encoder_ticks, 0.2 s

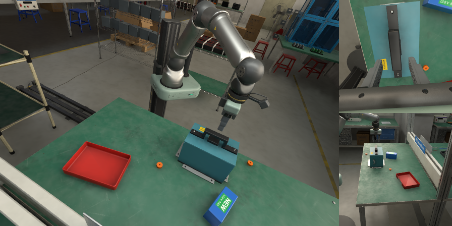R joints 9 31 6 78 -3 71 -45, 619 -52 261, 0 0 -100, 66 -75 0, 48. Torso joints 511. Base. Camera 949 -491 662, -67 39 -63, 37 91 17
2152,2405,2117,2934,2012,2857,1541,48,511,0,0,2048

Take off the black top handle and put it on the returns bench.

2152,2410,2116,2945,2012,2840,1542,48,511,0,0,2048
